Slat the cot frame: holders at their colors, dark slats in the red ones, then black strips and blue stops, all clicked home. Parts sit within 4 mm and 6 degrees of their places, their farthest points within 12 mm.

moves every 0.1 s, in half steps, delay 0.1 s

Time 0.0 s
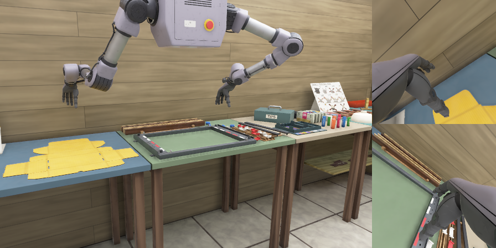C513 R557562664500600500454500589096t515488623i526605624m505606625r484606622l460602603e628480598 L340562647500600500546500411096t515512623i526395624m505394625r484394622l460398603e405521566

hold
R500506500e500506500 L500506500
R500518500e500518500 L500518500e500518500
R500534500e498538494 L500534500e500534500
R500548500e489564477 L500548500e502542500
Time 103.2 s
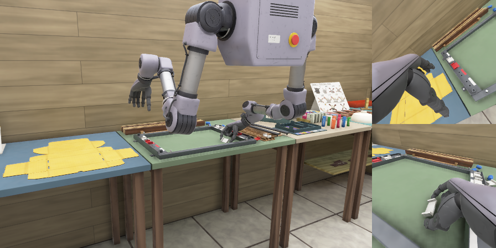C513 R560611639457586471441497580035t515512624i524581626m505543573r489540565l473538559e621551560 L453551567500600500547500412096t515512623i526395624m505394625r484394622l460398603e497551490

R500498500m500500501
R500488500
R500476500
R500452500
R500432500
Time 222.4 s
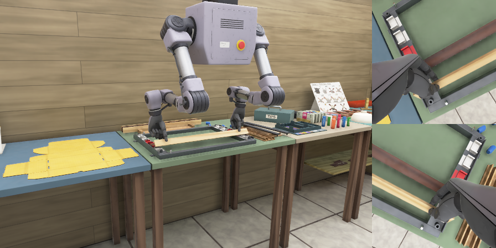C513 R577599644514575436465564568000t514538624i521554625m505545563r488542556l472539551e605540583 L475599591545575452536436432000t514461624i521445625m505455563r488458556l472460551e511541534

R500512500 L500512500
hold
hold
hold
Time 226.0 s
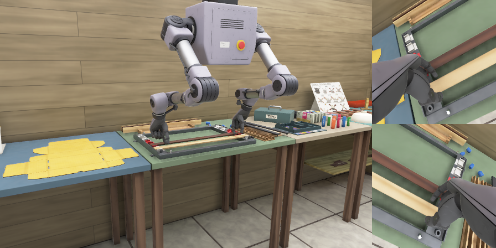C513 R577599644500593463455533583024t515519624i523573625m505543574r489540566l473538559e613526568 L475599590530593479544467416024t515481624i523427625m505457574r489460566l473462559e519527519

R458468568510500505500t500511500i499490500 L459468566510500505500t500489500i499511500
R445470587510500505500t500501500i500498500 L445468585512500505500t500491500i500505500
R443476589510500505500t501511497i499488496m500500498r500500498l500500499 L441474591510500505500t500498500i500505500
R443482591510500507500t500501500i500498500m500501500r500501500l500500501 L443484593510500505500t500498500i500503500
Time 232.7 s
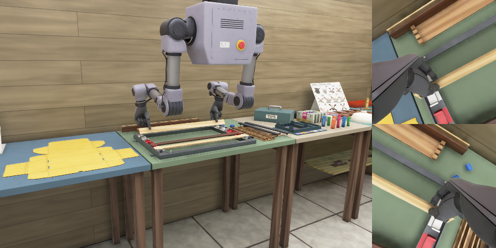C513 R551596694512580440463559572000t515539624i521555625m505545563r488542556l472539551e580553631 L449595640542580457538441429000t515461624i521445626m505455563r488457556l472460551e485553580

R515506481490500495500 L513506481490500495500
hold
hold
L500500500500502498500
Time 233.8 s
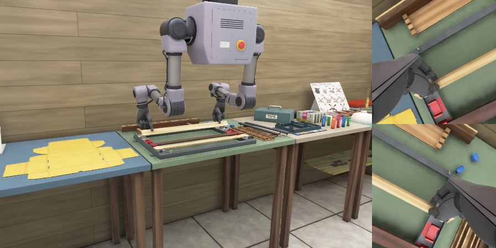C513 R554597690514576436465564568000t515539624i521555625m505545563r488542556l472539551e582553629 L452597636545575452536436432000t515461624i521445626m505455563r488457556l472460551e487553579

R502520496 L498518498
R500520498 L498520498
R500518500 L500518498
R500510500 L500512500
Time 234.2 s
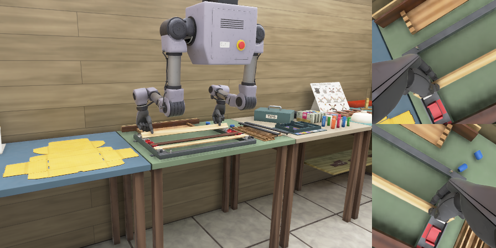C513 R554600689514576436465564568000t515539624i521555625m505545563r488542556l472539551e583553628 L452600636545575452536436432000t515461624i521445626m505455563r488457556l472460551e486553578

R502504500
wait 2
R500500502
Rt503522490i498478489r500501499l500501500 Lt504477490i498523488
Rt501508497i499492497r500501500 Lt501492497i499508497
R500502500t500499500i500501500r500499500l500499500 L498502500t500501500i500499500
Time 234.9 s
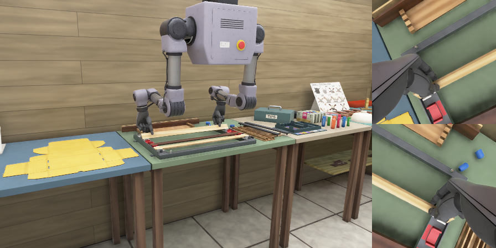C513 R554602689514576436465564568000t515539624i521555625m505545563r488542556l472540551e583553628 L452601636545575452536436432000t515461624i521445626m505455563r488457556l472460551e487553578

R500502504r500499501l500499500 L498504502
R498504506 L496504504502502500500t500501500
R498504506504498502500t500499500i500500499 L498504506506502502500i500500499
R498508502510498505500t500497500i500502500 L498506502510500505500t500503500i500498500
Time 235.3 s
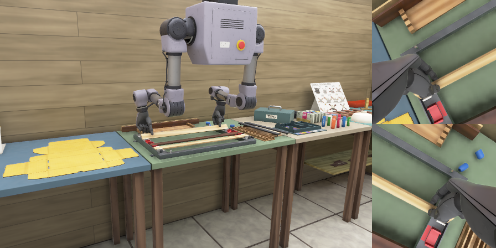C513 R554602690514576436464564568000t515537624i521557626m505545563r488542557l472539551e583553629 L451602636544576452535436432000t515463624i521442626m505455563r488457556l472460551e486553578

R502510496516500509500t500493500i501507500m500499503r500499502l500499502 L502510496516500509500t500507500i501494500m500501503r500501503l500501502
R502512494519500511500t500489500i501511500m500500506r500499505l500499505 L502512494519500511500t500510499i501490499m500502507r500501505l500501504
R504508492523500513500t500488500i501511500m500500506r500499505 L504508494523500511500t500511500i501489499m500502507r500501505l500501504
R500502496525500513500t500489500i501510500m500500506r500499506l500499505 L502502496525500511500t500511500i501489499m500501507r500501506l500501505
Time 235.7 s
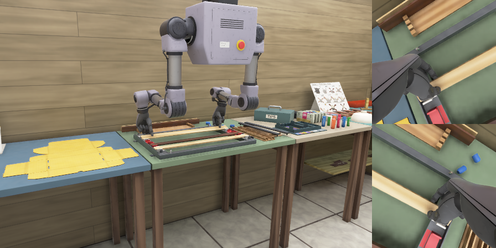C513 R554604690510582444461555574009t515530624i522564625m505544566r488541559l473538553e585553623 L451604636540582460539445426008t515469624i522436626m505456566r488458558l473461553e489553573

R502496498523500513500t500492500m500499505l500499504 L502496498523500513500t500509500i501492500m500500505r500501505l500501504
R500492498519500511500r500500503 L500492500521500511500t500506500r500501504l500501504
R502486500514502507500m500500502r500500502 L500486502516500507500i500499500
R498484498508502504500 L498484498508500504500
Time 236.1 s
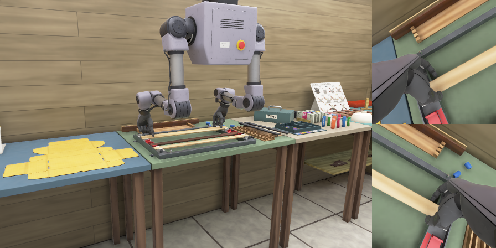C513 R554604690502591459456538581024t515519624i523574626m505543573r489540565l473537559e590553614 L451604637532591475542462418025t515481624i523425625m505457573r489459565l473462558e494553564

R500486500m500500501 L502486498
R502492496 L504492496r500500501
R504496494 L502496494
R504498492 L502498492
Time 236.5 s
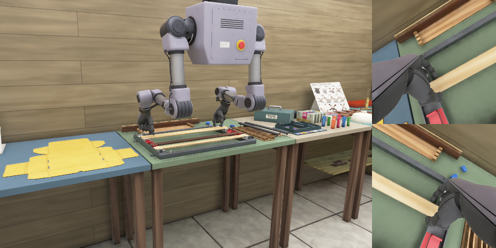C513 R554602690500592462456534583025t515518624i523574626m505543574r489540566l473537559e591552612 L451601636531593478543466416026t515482624i523425625m505457574r489460566l473463560e495552562

R505500490 L505500490
R505502490 L507502490
R504502492 L504502492
L502500496
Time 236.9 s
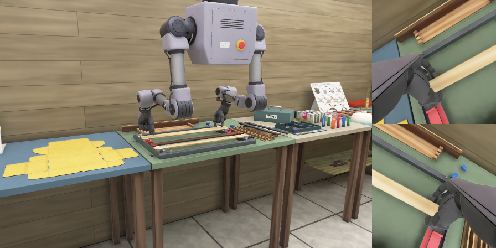C513 R555601688500592462456535583026t515518624i523574626m505543574r489540566l473537559e592552610 L452601634531593478543466416026t515482624i523425625m505457574r489460566l473463560e496552560

hold
R498498502 L498498502
R498496506 L498496506
R496496508 L496496508
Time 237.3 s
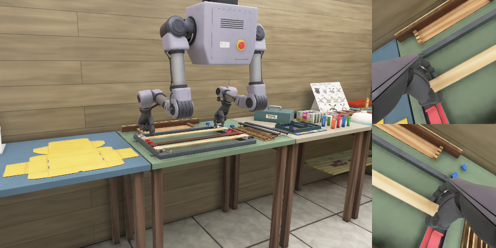C513 R555601688500592462456535583026t515518624i523574626m505543574r489540566l473537559e592552610 L452601634531593478543466416026t515482624i523425625m505457574r489460566l473463560e496552560

L498498506
hold
R500500500
hold
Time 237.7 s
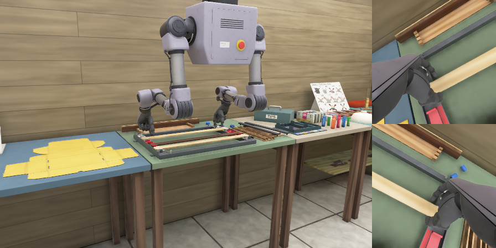C513 R555601688500592462456535583026t515518624i523574626m505543574r489540566l473537559e592552611 L452601635531593478543466416026t515482624i523425625m505457574r489460566l473463560e496552561

R500498502t500502500i500499500 L500498500t500499500
R498488504504500502500t500505500i499495500 L498488504504500500500t500495500i499504500
R491476512506500502500t500508500i499492500 L493476514506500502500t500492500i499507500
R474466537510500505500t500510500i499490500 L474466537510500507500t500489500i499510500
R454462568514500507500i499495500 L457462566514498507500t500490500i499510500
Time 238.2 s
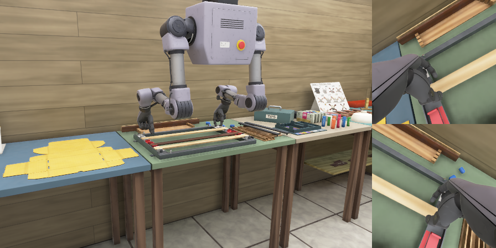C513 R554598690499593464456532584019t515523624i522570626m505543574r489540566l473537559e591552611 L451598636530593480543468416020t515478624i523429625m505457574r489460566l473463560e495552561

R441468585516498509500t501507499i500492498m500500499r500500499 L442468583516498507500t501498500i500502500
R437480591516498509500t500499500i500499500m500501500r500501500 L437480589516500509500t501489497i499511497m500500498r500500498l500500498
R437490593516500509500t500501500i500497500m500501500r500501500 L437492591516500509500t500499500i500501500m500500501r500501500l500499500
R437496593516500509500t500502501i500499501m500500501r500500501 L439496591516500509500t500499501i500501501m500500501l500500501
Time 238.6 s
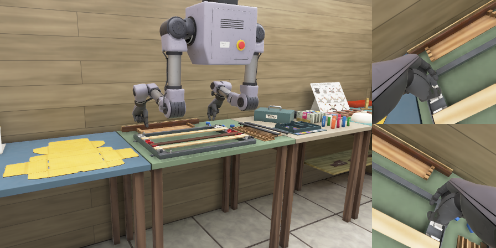C513 R542592706494596473454521586006t515531624i522561625m505544574r489540566l473537559e582553623 L440592652525596490545479413007t515469624i522438624m505457573r489460566l473463559e486553572

R437498593518500509500t501504499i500496499m500499500r500499500 L437498593518498509500t500500501i500500501m500500501l500500501
R437500591518500509500t502517495i499484494m500499497r500500498l500501498 L437500591518498509500t502486495i499514495m500500498r500499498l500500498
R437502591518500509500t500501500i500500501m500500499r500500499l500500501 L437502589516500509500t499500500i500501500m500499500r500499500l500500499
R435504593518500509500t500507498i500495498m500500499r500500499l500500499 L437504591517500511500t499504501i500496502m500500501
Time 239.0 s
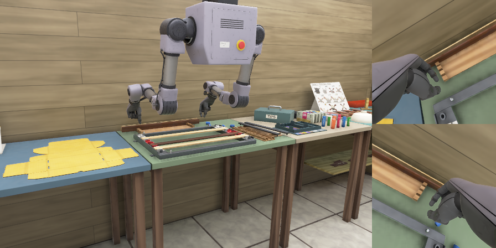C513 R531592724489598483453510588003t516533624i521558625m505543574r489540566l473537559e573551637 L428592670520598500547490412003t515466624i522441625m505457574r489461566l473462560e476551586

R435510593518500509500t499493502i501508502m500500502r500500501l500500501 L437510593517498511500l500500501
R441516587516500509500 L441516585516498509500
R455516566512502507500 L455516564512498507500
R470514544510502505500i500502501 L470514542508500504500
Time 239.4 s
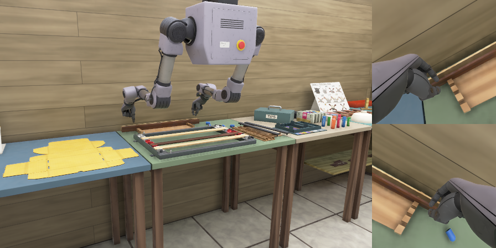C513 R515594746482598495452496588000t515535623i521558624m505543574r489540565l473538559e564546652 L413593691513598512547504412004t515467624i522440626m505457574r489460566l473462559e467546600

R485510519 L487510521506500502500
hold
R502502500
hold
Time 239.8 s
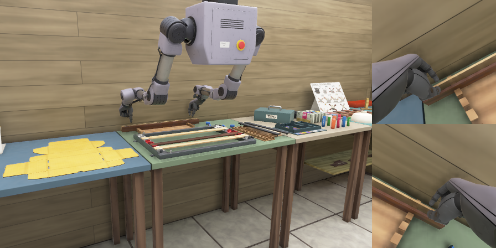C513 R511595752480598499453491588004t515533624i522560625m505543574r489540566l473538559e561543656 L409595697511598516547509412004t515467624i522440626m505457574r489460566l473462559e464543605

hold
hold
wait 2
R500512496 L502514496
R500526494 L502528494
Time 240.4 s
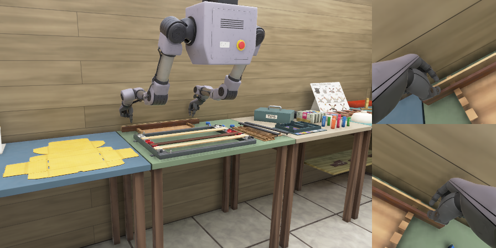C513 R511595752480598500453491588004t515533624i522560625m505543574r489540566l473538559e561543656 L409595697511598516547509412004t515467624i522440626m505457574r489460566l473462559e464544605

R502540492 L505542490498500500500
R502546494 L502544492
R502538498 L502538496
R500524498 L500526498
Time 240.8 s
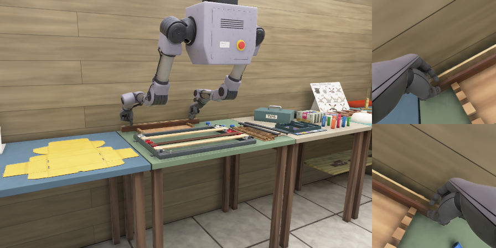C513 R512603751480598499453491588004t515533624i522560625m505543574r489540566l473538559e562543656 L410603696511598515547508412004t515467624i522440626m505457574r489460566l473462559e465544604

R500510502
hold
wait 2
Rt500503500i500498500 Lt500497500i499504500
Rt500504500i500496500 Lt500496500i499506500
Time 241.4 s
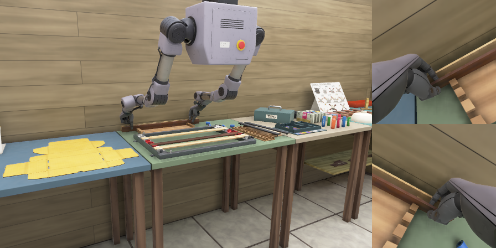C513 R512606751480598500453491588003t515533624i522559625m505543574r489540566l473538559e562543657 L410606696511598515547508412004t515467624i522440626m505457574r489460566l473462559e464544605

Rt500504500 Lt500496500i499506499
Rt500504500i500496500 Lt500496500i500503499
Rt501504499i500496499 Lt501500500i500503499
Rt502515494i499485493m500500497r500500498l500500498 Lt502489496i499514495m500500498r500500499l500500499
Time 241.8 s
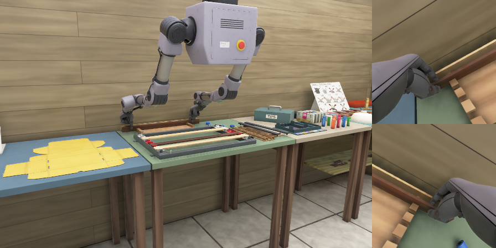C513 R512606751480598500453491588000t515536624i521556626m505543574r489540566l473538559e562543657 L410606696511598515547508412000t515464624i521444626m505457574r489460566l473462559e464544605

Rt503525488i498475486r500500497 Lt503478490i498525488m500500497r500500497l500500497
Rt504528486i498473484m500500497l500500497 Lt504470486i498530483m500500497
R500494500t504528487m500500497r500500497 L500496500m500500497r500500497l500500498
R500486500m500500497r500500497l500500498 L500486500m500500497r500500497l500500498
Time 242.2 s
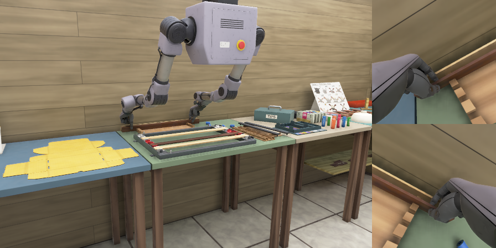C513 R512606751480598500453491588000t515538623i521554625m505543571r489540563l473538557e562543657 L410606696511598515547508412000t515463624i521446625m505457572r489460564l473462557e465544605

R500472500m500500497l500500498 L500472500m500500497l500500498
R500458498498498498500i498474485m500500497r500500497l500500498 L500456500m500500497r500500497l500500498
R511452485494498496500 L511452485496500498500
R528462457488498493500m500500497r500501497l500501498 L528460459488500493500m500500497r500499497l500499498
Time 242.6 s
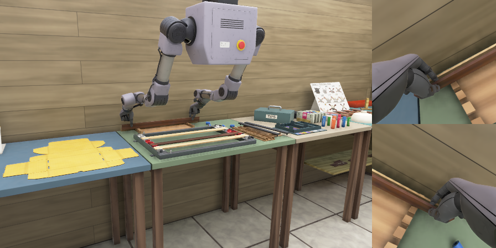C513 R512600751481598499453491588000t515538623i521554625m505543568r489540560l473538554e562544655 L410601695511598515547508412000t515462624i521446625m505456568r489460560l473462554e465544604

R546478432482500491500 L545476434480502491500
R552492421479500489500 L552490423479502489500m500500497r500499498l500499498
R555496415477500489500m500501498r500501499l500501498 L554496419477502487500
R557498413475498487500 L556500417477502487500m500499498r500499498l500499499
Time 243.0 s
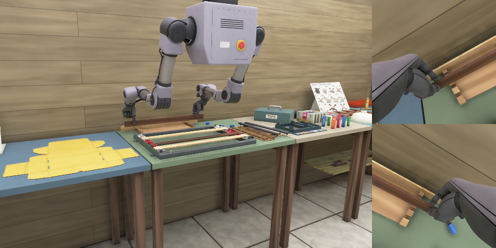C513 R518595740485598491453501588000t515538623i521554625m505543565r488541557l473539553e566548647 L417595686515599506548498412000t515462624i521446625m505456565r488459558l473461553e470548595

R557500415475498487500 L556500417477502487500
R556500417475500487500 L556500417475502487500
R557502415475500487500 L556500417475502487500
R559502415475498487500 L556500417475502485500
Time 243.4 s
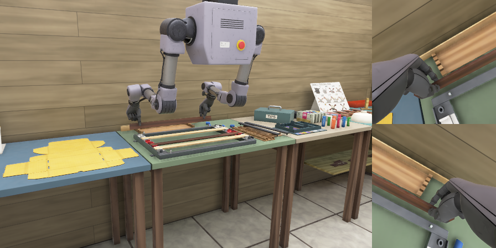C513 R532594720495596472455523586000t515538623i521554625m505544563r488542556l472539551e572551637 L430594665525596488546478414000t515462624i521446625m505455563r488458555l472460551e477552585

R559502413475498489500 L557502415475502485500
R555502415475500489500 L554502419477502487500
R557502413475500487500 L556502417475502487500
R559504413475498487500 L557504415475502487500
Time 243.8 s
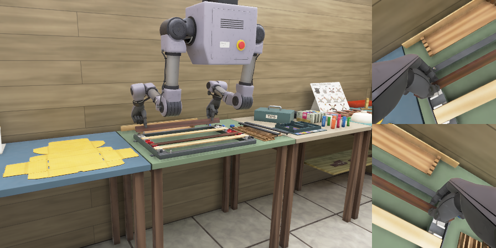C513 R544594701503590456458541581000t515538623i521554625m505544563r488542556l472539551e579553627 L442594647534590473543459420000t515462624i521446625m505455563r488458555l472460551e484553577

R557506415475498487500 L556506417477502487500
R556512417475500487500 L556512417477502487500
R548514428478500491500 L546514430479500487500
R537510448484498493500 L535512448484500491500
